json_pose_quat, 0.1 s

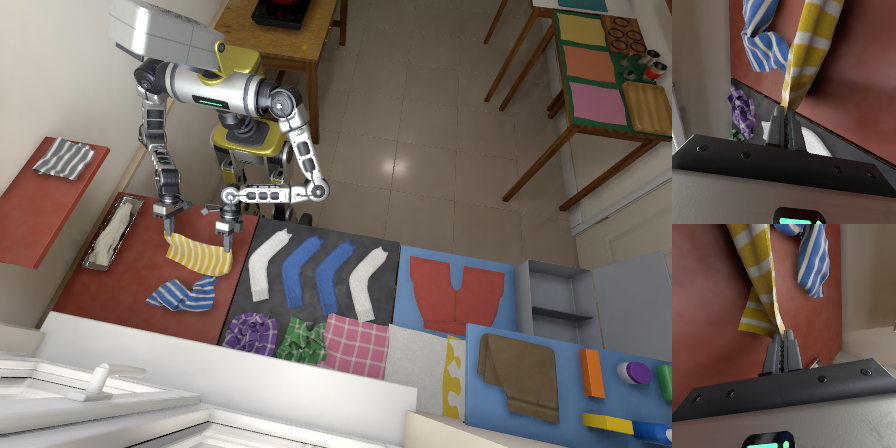R 441 -140 879, 68 -1 -73, 73 -1 68, 2. L 448 90 880, 69 0 -73, -73 0 -69, 2. Base. Camera 779 552 1980, -43 -9 -90, -24 97 2
{"right": {"position": [0.441, -0.140, 0.879], "rotation": [0.260, 0.664, 0.653, 0.256], "gripper": 0.002}, "left": {"position": [0.448, 0.090, 0.880], "rotation": [0.261, -0.656, 0.659, -0.260], "gripper": 0.002}, "base": [0.000, 0.000, 0.000]}

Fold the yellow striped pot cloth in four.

{"right": {"position": [0.419, -0.140, 0.865], "rotation": [0.268, 0.661, 0.651, 0.261], "gripper": 0.000}, "left": {"position": [0.427, 0.091, 0.867], "rotation": [0.268, -0.653, 0.657, -0.265], "gripper": 0.000}}
